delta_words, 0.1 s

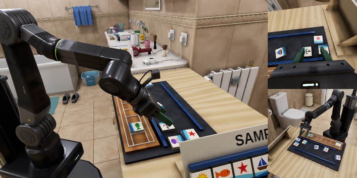R 87 341 452, 68 72 13, 18 0 -98, 56. Base. Camera 430, -3 45 89, 100 6 0

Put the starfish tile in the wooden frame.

R right 50 down 1 near 11 cw 1 B500500500
